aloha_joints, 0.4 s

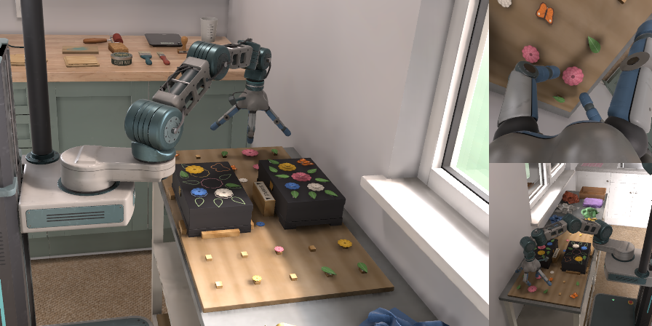R joints 10 -55 55 51 -1 74 -29, 589 340 99, -1 -1 -100, 27 96 -1, 59, tips 0 -39 157, 124 0 138, 0 39 158, -124 0 138. Torso joints 535. Base. Camera 45 -1431 837, 26 87 -42, 96 -26 7
[0.173, -0.958, 0.968, 0.885, -0.011, 1.300, -0.504, 0.37, 0.000, -0.039, 0.157, 0.124, 0.000, 0.138, 0.000, 0.039, 0.158, -0.124, 0.000, 0.138, 0.535, 0.000, 0.000, 0.000]

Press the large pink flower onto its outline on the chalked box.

[0.139, -0.924, 1.023, 0.861, -0.002, 1.250, -0.487, 0.37, 0.000, -0.039, 0.157, 0.124, 0.000, 0.138, 0.000, 0.039, 0.158, -0.124, 0.000, 0.138, 0.535, 0.000, 0.000, 0.000]
